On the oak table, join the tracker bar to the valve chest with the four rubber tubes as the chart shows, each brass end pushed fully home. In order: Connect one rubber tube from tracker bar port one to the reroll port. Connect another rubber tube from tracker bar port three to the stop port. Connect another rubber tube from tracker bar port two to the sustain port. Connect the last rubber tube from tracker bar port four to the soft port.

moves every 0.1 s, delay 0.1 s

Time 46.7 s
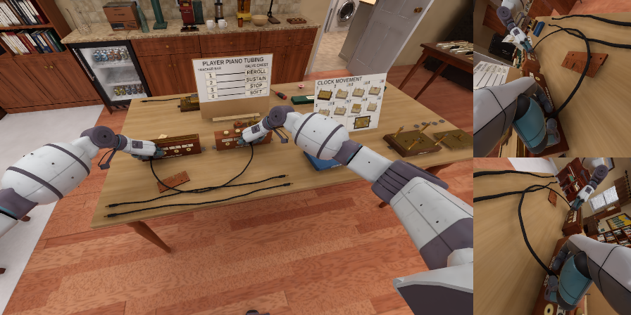C550 R518664414498590543401505486006t524539633i526577635m508555594e613602311 L397663391485591539403494476007t524461633i527423635m508444597e353596260 E492550

R502481496499502500500 L501481496499498500500m500500497
R503466491499504500500 L501466491498495499500e487481493
R505452487498509500500t500497500i500503500 L500454487497490499500t500503500i499497500m500501498
R507446485496517500500 L498448484496483498500m500502499
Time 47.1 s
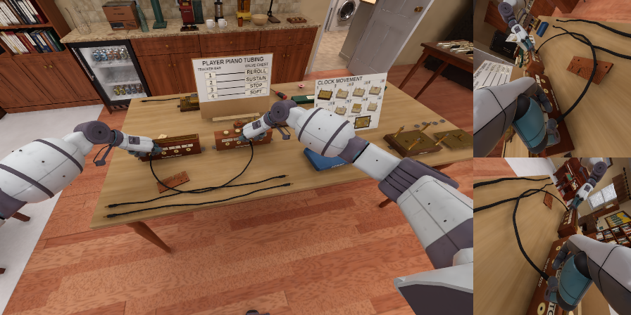C550 R519654411500591542401505490008t524538633i526578635m508555592e617599310 L397653389484591537404494472008t524461633i527422635m508444594e350592258 E492550

R512453481493524501500m500500501 L494455478495477496500
R518465477492528502500 L488465471494473495500
R526479471492530503500 L483480461494471495500
R531490464493530503500 L479490453495470494500
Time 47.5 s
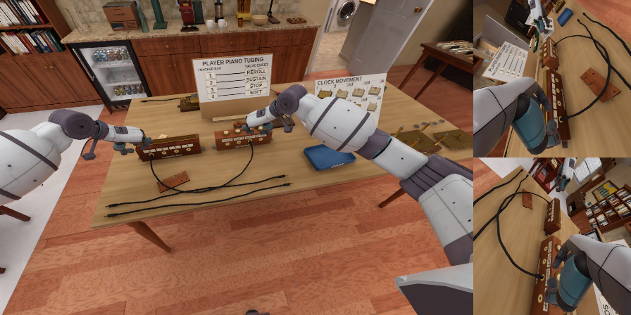C550 R526636400512595530404503529012t524536633i526581635m508555593e629592304 L392636376477595522422496438011t524464633i526419636m508446593e340580246 E492550

R535497459493530504500 L476497447496470493500
R536498458493531505500e536491464 L475498445496470493500
R536499458494531506500 L475499444496470493500
R537500459495530506500 L475500445497470493500
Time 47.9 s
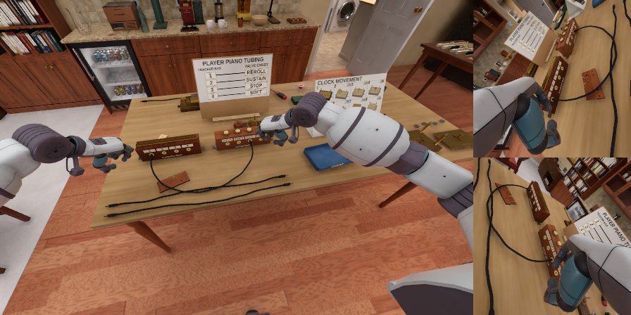C550 R541635383515598515425501566012t524536633i526581635m508555593e643589289 L382635353481598508454498411011t524464633i526419636m508446593e332566225 E492550

R537502459495530506500 L475501446498470492500
R537502459496530506500 L475502446499470492500
R535507461496529507500 L477506449500472492500
R531514466497527507500 L479513455500474493500
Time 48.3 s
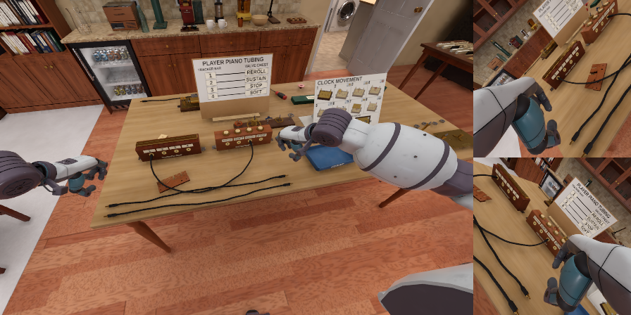C550 R556636366508600504459500591012t524536633i526581635m508555593e656582272 L372636331490600501494500400011t524464633i526419636m508446593e328542208 E492550

R523517474498522505500 L484517466500479495500
R514515484499514503500 L490514480500486497500
R507509494499507501500 L495509491500492498500
R502504498
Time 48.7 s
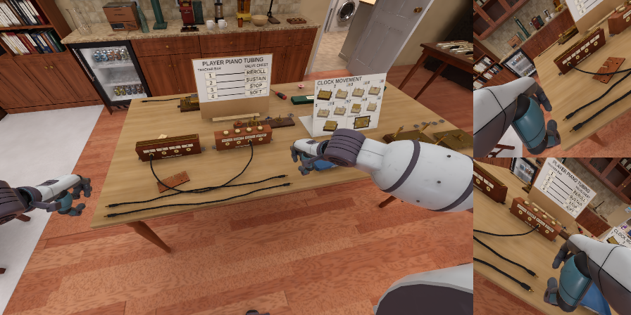C550 R562641358503600501480500598012t524536633i526581635m508555593e660578265 L368641321496600500515500401011t524464633i526419636m508446593e329533204 E492550

R500501500
hold
hold
hold
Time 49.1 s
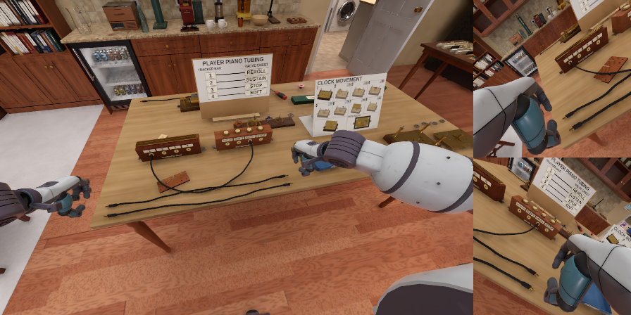C550 R563642357503600500481500598012t524536633i526581635m508555593e661578264 L368642320497600499517500401011t524464633i526419636m508446593e329533203 E492550

R500500500
R500500499
hold
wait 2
R499505499501500500500t500502500i500499500 L502506500501500500500t500499500i500501500
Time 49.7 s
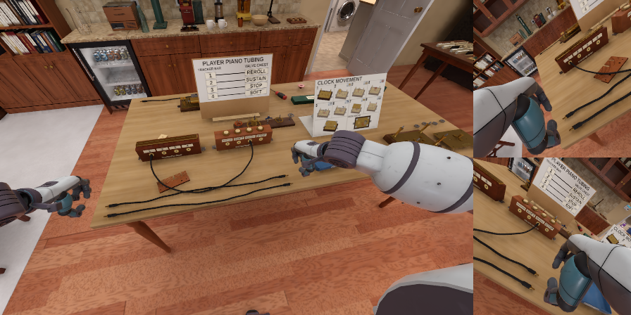C550 R563642357503600500481500598012t524536633i526581635m508555593e661578264 L368642321496600499517500401011t524464633i526419636m508446593e329533203 E492550

R497513499502500500500t500504499i500497499m500500498 L504513501t500496499i501504499m500500498
R492529497503500501500t500501500i500499500m500499500 L508528501503500501500t500499500i500501500m500500499
R488541496504500501500t500501499i500498499m500500499e492524495 L512539502505500501500t500496499i500504499m500500498
R487551494505500501500t501504498i501496498m500500497e490530493 L515549501505500501500t500501500i500499500m500500501
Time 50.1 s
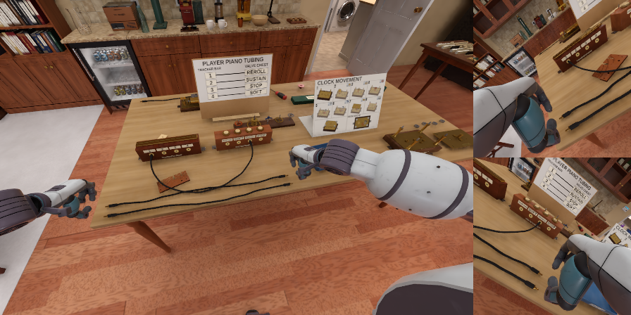C550 R560650356502600503481497598008t524538633i526579635m508554593e660581263 L370649321496600502517503401008t524462633i526421635m508446592e328538205 E492550

R488551495506500501500t501508497i501492497m500499496e488531491 L514549502505500501500
R491545495t500498501i500501501m500500502 L511544501504500501500t500502501
R495534498503500500500i499504502m500500503 L506534500
R498524499 L502523500
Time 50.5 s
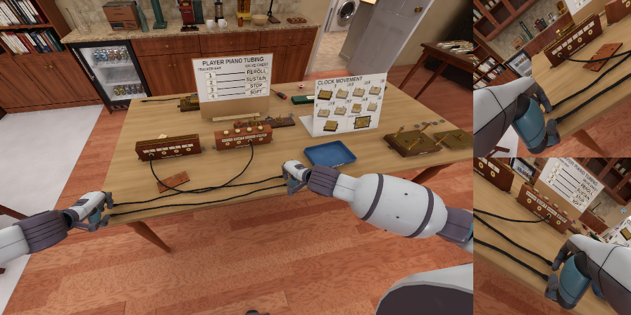C550 R556668355502600509481492598004t525541632i527576634m508554591e655593260 L375668322495600508517509402009t524463633i526421635m508446593e329554208 E492550

R499516499 L501516500501500500500i500501500
R500508500 L500508500
hold
R500501500 L500501500
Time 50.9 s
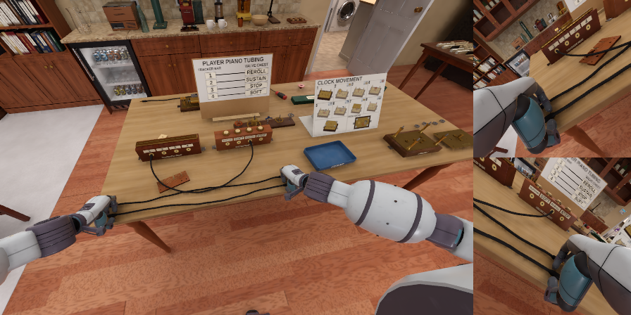C550 R556674355502599510481491598009t524537633i526579635m508554593e653597258 L375674322495599509517510402009t524463633i526421635m508446593e330560209 E492550

hold
R500501500
hold
Rt500503500i500499500 Lt500498500i500501500
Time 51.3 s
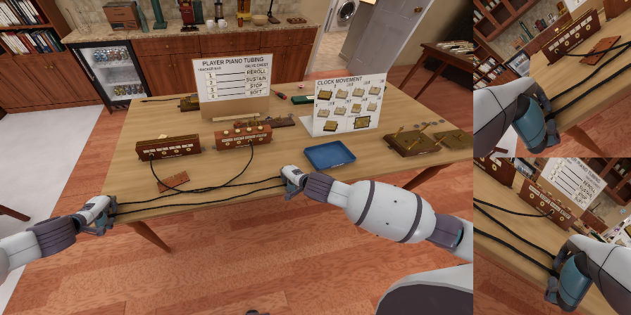C550 R556674355502599510481491598009t524538633i526579635m508554593e653598258 L375674322495599509517510402009t524463633i526421635m508446593e330560209 E492550

Rt500506500i500495500 Lt500495500i500505500
hold
Ri500495500 Li501505500
Ri501495500 Lt500497500i501505500
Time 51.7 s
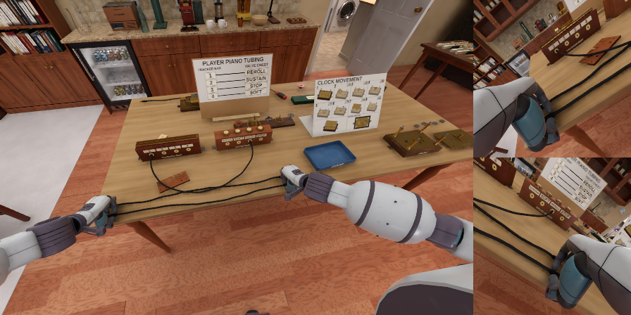C550 R556675355502599510481491598001t524543633i527575635m508554593e653597258 L375674322495599509517510402002t524459633i527426635m508446593e330560209 E492550

Rt500501500i501495500
Rt500502500i500501500 Lt500497500i499500500
R500501500t500499500i500499499 L500501500t500500499i500501499
Rt500502499i500497498m500500498 Lt500498498i500503498m500500498
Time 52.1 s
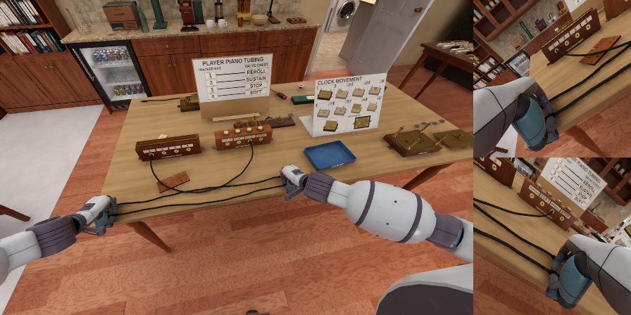C550 R556675355502599510481491598000t524544633i527573636m508554593e653598258 L375674322495599509517510402000t524456634i527428635m508446593e330560209 E492550

Rt501503498i501494497m500499496 Lt500496497i501506497m500501496
Rt501504498 Lt501496498
R500501500t501505498i501495498m500500496 Lt501495498i501505498m500500496
Rm500500496 L500501500i501505498m500500496
